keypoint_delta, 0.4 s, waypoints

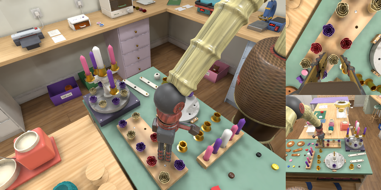R 47 589 300, 0 100 0, 28 0 96, 49. Camera 639, -5 70 71, 100 7 0

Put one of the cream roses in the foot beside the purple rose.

R500500500506499519495499481
